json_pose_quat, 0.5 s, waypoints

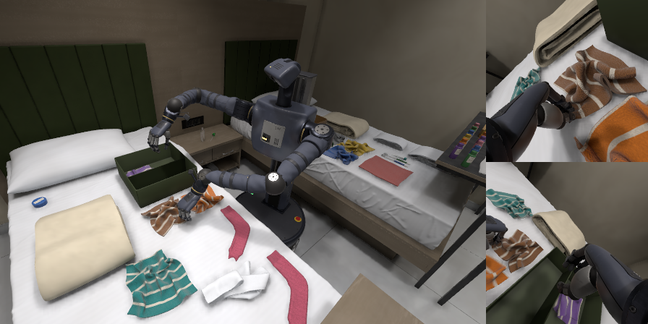R 502 -393 833, 9 1 -100, 100 5 9, 32, tips 15 23 125, 21 70 125, 4 70 125, -13 70 121, -27 72 110. L 582 -146 602, 0 0 -100, -98 20 0, 0, tips 17 -38 125, 22 -52 126, 5 -49 126, -13 -47 122, -28 -49 110. Base. Camera 1055 478 1437, -68 -47 -56, -60 79 7
{"right": {"position": [0.502, -0.393, 0.833], "rotation": [0.027, 0.690, 0.722, 0.033], "gripper": 0.032, "thumb": [0.015, 0.023, 0.125], "index": [0.021, 0.070, 0.125], "middle": [0.004, 0.070, 0.125], "ring": [-0.013, 0.070, 0.121], "little": [-0.027, 0.072, 0.110]}, "left": {"position": [0.582, -0.146, 0.602], "rotation": [0.001, 0.633, -0.775, -0.002], "gripper": 0.000, "thumb": [0.017, -0.038, 0.125], "index": [0.022, -0.052, 0.126], "middle": [0.005, -0.049, 0.126], "ring": [-0.013, -0.047, 0.122], "little": [-0.028, -0.049, 0.110]}, "base": [0.000, 0.000, 0.000]}

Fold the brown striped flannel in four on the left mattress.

{"right": {"position": [0.508, -0.379, 0.825], "rotation": [0.025, 0.695, 0.718, 0.031], "thumb": [0.015, 0.024, 0.125], "middle": [0.004, 0.071, 0.125], "little": [-0.028, 0.073, 0.110]}, "left": {"position": [0.595, -0.126, 0.619], "rotation": [-0.004, 0.617, -0.787, -0.007], "thumb": [0.021, -0.082, 0.100], "index": [0.018, -0.025, 0.112], "middle": [0.005, -0.037, 0.119]}}
